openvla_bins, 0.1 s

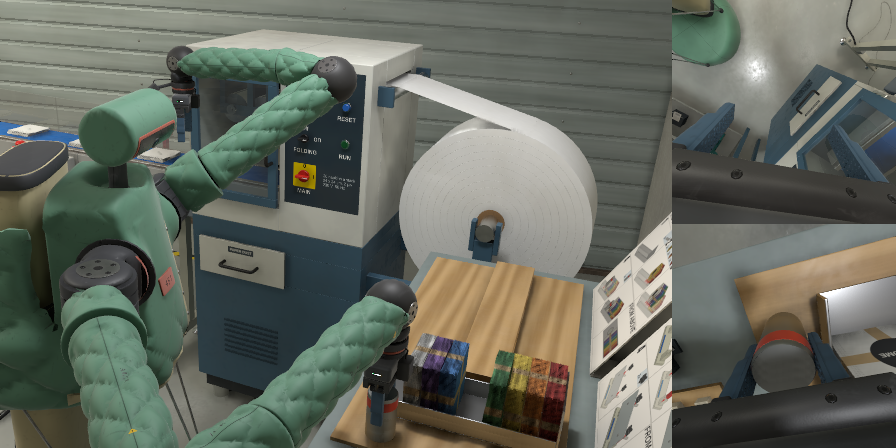R 83 328 1239, -4 92 38, 36 -34 87, 55. L -448 -271 2062, -4 92 38, -3 -38 92, 110. Base. Camera 837, 4 -92 -38

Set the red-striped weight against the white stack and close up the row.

126 122 126 128 128 128 104 129 128 128 128 128 128 255 128 128 128
